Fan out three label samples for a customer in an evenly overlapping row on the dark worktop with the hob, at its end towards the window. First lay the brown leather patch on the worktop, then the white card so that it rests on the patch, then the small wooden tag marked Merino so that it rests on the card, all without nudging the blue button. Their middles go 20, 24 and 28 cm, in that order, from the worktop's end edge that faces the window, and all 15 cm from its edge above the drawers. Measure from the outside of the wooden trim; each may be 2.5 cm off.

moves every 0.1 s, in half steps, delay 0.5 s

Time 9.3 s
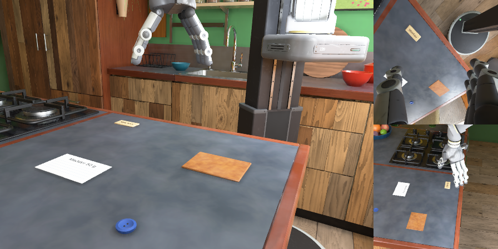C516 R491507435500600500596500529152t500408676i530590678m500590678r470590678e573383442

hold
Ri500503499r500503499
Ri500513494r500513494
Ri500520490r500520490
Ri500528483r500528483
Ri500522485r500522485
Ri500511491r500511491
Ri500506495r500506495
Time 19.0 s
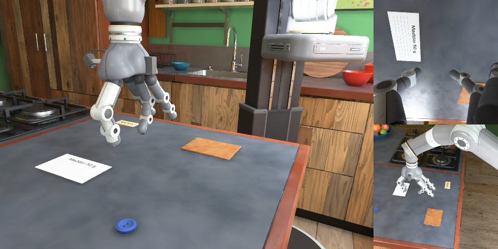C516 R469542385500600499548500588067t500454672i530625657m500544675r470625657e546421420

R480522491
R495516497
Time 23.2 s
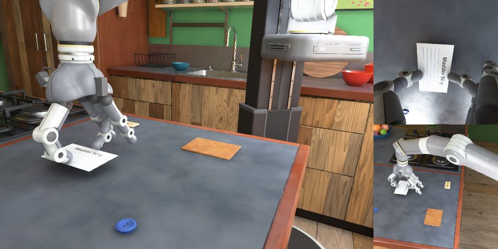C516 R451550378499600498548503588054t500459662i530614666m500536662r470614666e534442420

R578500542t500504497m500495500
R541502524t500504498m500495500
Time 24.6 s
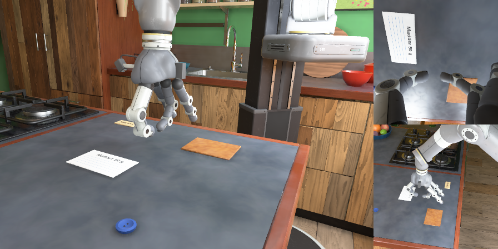C516 R484545395498600498548503588023t500473658i530625657m500519660r470625657e554409423

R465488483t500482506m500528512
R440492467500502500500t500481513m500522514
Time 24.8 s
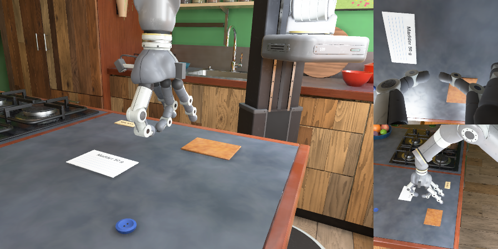C516 R484545395498600498548503588018t500475658i530625657m500516660r470625657e554409423

R424502457t500486513
R418510456
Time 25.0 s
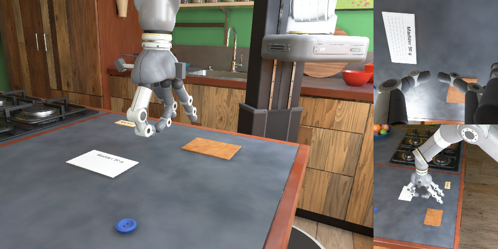C516 R484545395498600498548503588012t500478659i530625657m500513660r470625657e554409423

R423514461500502500500
R442520469t500497502
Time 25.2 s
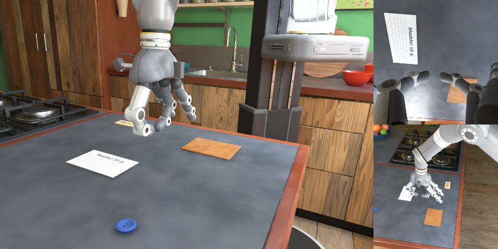C516 R483544395498600498548503588025t500474658i530625657m500522660r470625657e553410422

R463526481t500499500
R483524492t500501499
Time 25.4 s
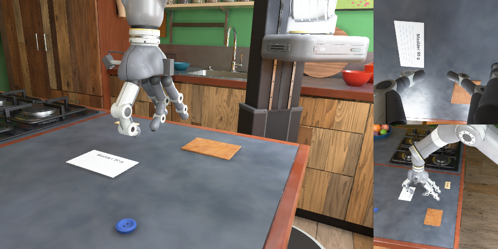C516 R476543391498600498548503588055t500462664i530625657m500540670r470625657e550414421

R497516497
R500506500
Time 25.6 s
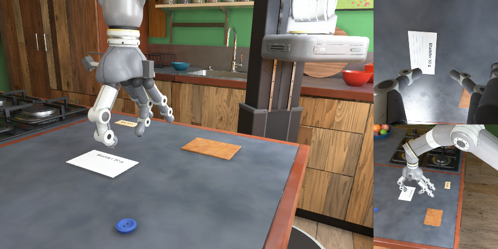C516 R467544386499600498548502587067t500454671i530625657m500544674r470625657e545422420

hold
hold
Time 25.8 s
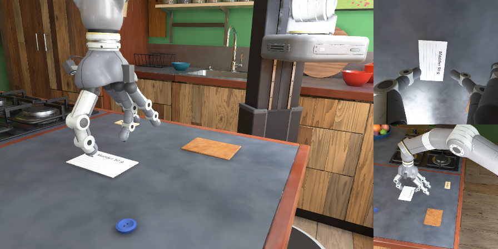C516 R460546383499600499549501587069t500453673i530625657m500544674r470625657e540431419

R502512500
R501522502
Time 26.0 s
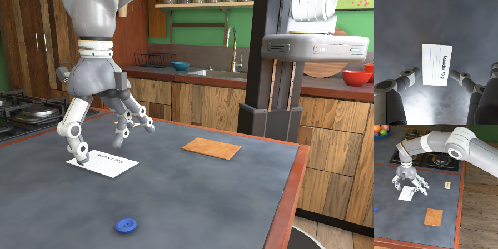C516 R458549382499600499549501587069t500452673i530625657m500544674r470625657e538435419

R501528502
R500528500
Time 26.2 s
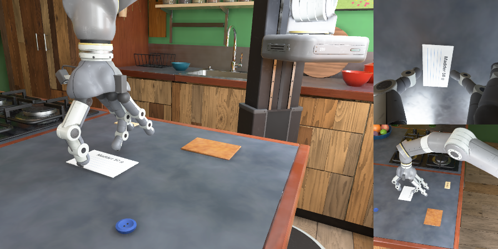C516 R458550381499600498549502587068t500453672i530625657m500544674r470625657e538435419

R500524500t500503496m500495494
Rt500505492m500493492
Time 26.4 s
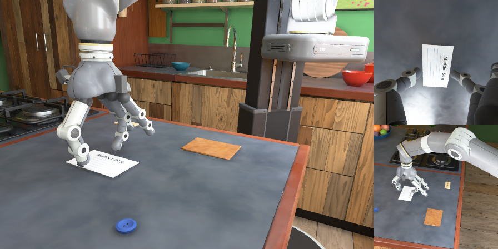C516 R458550382499600498549502587068t500454672i530625657m500544674r470625657e538435419

hold
Rt500505494m500495493
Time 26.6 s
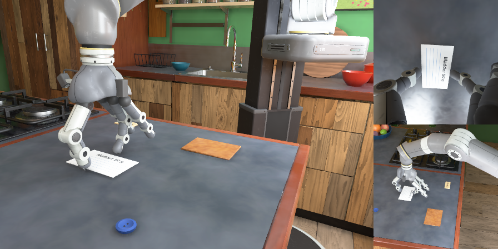C516 R458553382499600498549502587068t500454672i530625657m500544674r470625657e538436419

Rt500505496m500495495
Rt500504497m500495496
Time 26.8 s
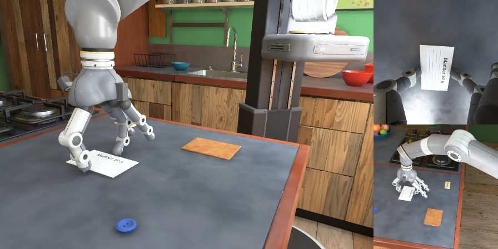C516 R458553382499600498549502587068t500454672i530625657m500545672r470625657e538437418

Rt500500503m500495498
Rt500498506m500494498
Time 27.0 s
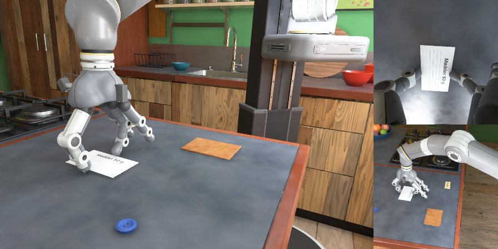C516 R458554381498600498549503587061t500455669i530625657m500540668r470625657e538438418

hold
hold
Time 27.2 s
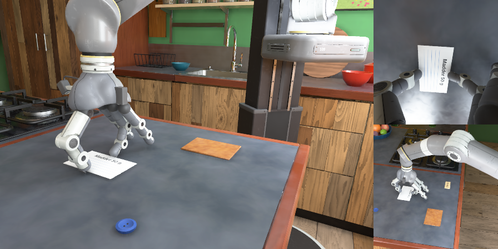C516 R458555381498600497549503587056t500457664i530625657m500537664r470625657e538438419

Rt500500502
hold
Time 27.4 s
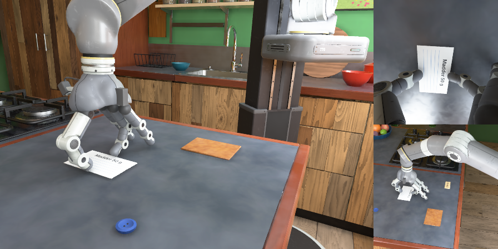C516 R458556381498600497549503587055t500459662i530625657m500537662r470625657e537438419

Rt500504497i500499501m500497499r500499501
Rt500505495i500495504r500495504
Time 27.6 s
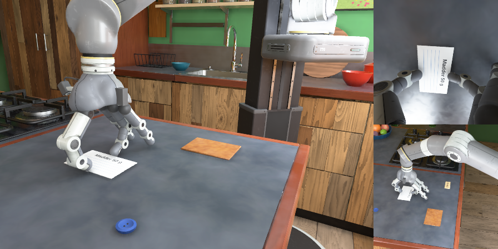C516 R458556382498600497549503587056t500457664i530625657m500537662r470625657e538438419

Ri500493506r500493506
Ri500493506r500493506
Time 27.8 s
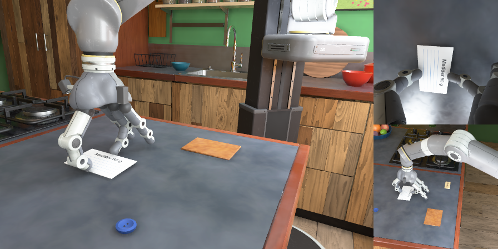C516 R458555382498600497549504587056t500457666i530625657m500536662r470625657e538437419

Ri500494505m500495499r500494505
hold
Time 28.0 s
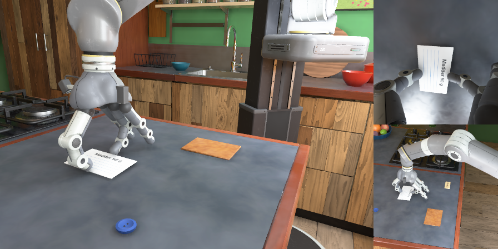C516 R458555382498600497549504587056t500457666i530625657m500536662r470625657e538437419

hold
R502498500
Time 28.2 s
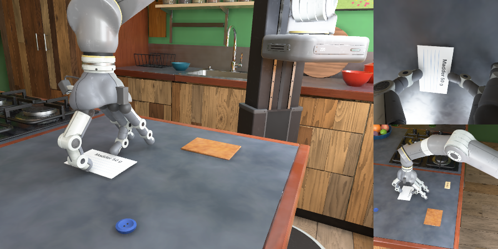C516 R458555382498600497549504587056t500458664i530623658m500537662r470623658e538437419

R502492500i500497502r500497502
R505484503
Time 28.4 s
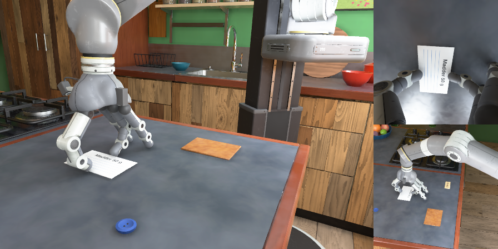C516 R458556381498600497549503587056t500458663i530619662m500538662r470619662e538438419

R511478507
R524472512
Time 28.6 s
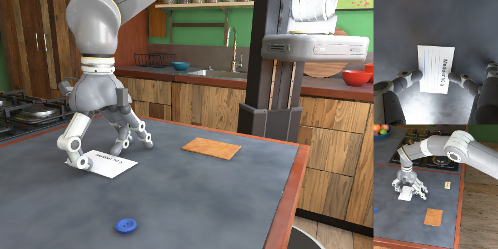C516 R458556382499600498549503587056t500458662i530617663m500538662r470617663e537438418

R538470520e523444506
R558470531e535426510
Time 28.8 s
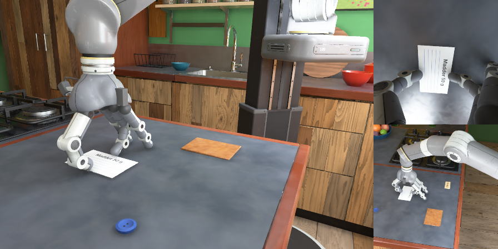C516 R458556382499600498549502587056t500458662i530616664m500538662r470616664e538438418

R577474541
R584480543500498498500
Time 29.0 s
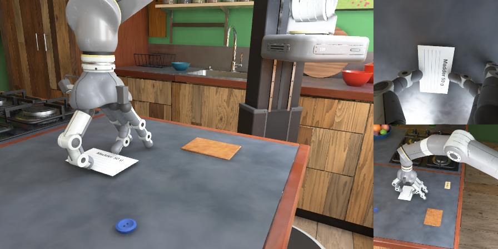C516 R459554382499600498549502587057t500458662i530614665m500538662r470614665e538436418

R586488543
R584496545
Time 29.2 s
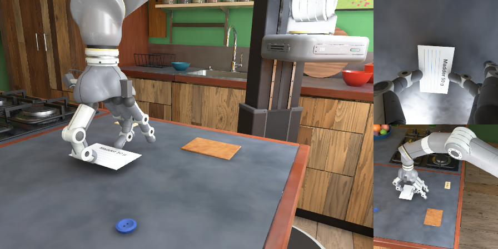C516 R461551383499600498549503587057t500458663i530614666m500538662r470614666e540432419

R584502545
R586508545
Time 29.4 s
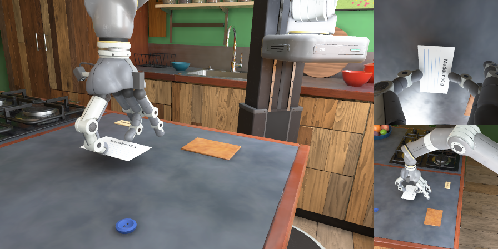C516 R467548387498600498549503587057t500458663i530614666m500538662r470614666e544424420

R582514542502498499500
R569522537e515478514
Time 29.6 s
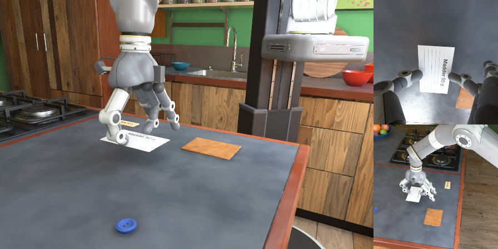C516 R476546391498600497549503587057t500458663i530614666m500538662r470614666e549415421

R555526530
R537526519
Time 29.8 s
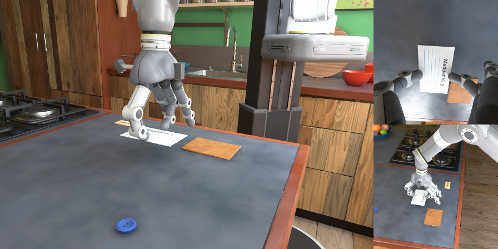C516 R486545396499600497548503587057t500458663i530614666m500538662r470614666e554408423

R522524510
R511520505
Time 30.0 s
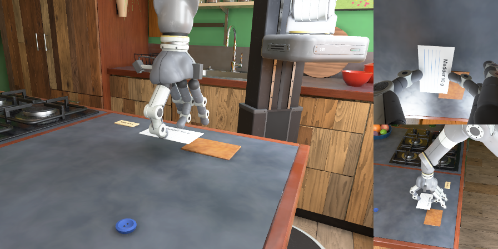C516 R496546401499600497548503587057t500458663i530614666m500538662r470614666e559403425

R503514503
R500508502
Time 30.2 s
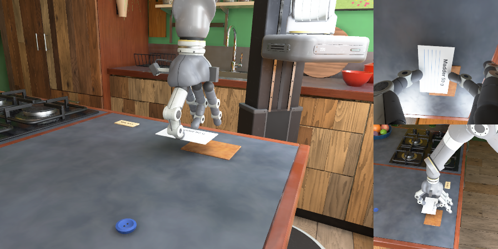C516 R504548406499600498548503588057t500458663i530614666m500538662r470614666e561400426

hold
hold
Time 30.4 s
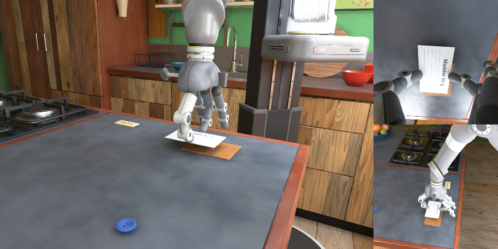C516 R508551408499600498548502588057t500458663i530614666m500538662r470614666e561400427

hold
R500496500t500504500m500495500
